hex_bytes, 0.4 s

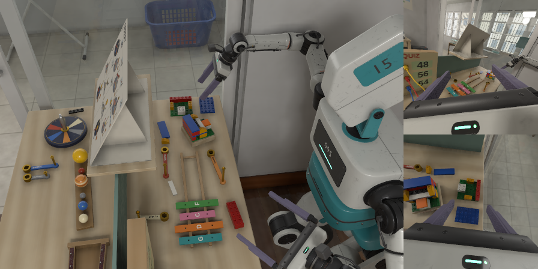R 0 1068 1285, -54 84 -3, -7 0 100, 100. L 145 896 555, -71 7 70, 63 -38 68, 128. Base. Camera 1165, 0 72 69, 100 0 0

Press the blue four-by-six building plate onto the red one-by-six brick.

6AD7AC8687F377E80D13C800800800800800800000800800800
